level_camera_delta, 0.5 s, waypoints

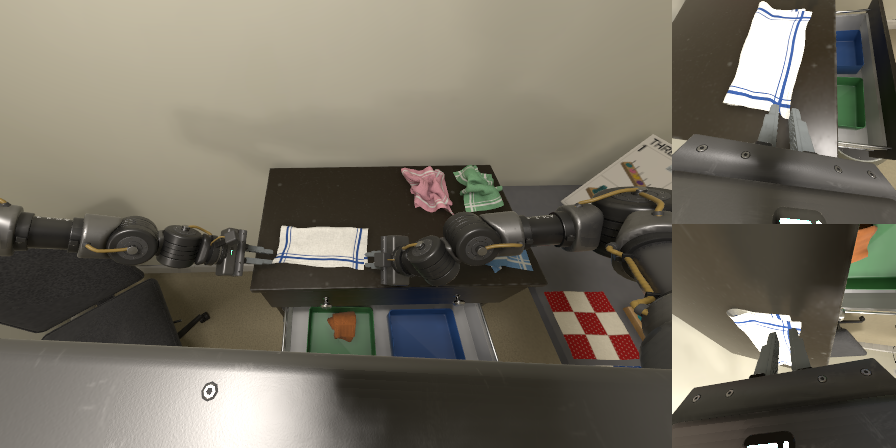R 91 621 290, -46 80 38, -3 42 -91, 16. L -184 625 301, 71 67 21, -2 31 -95, 16. Base. Camera 1053, 0 84 54, 100 0 0

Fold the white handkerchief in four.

R528453509490501495500 L469445536485496520500 B500500500
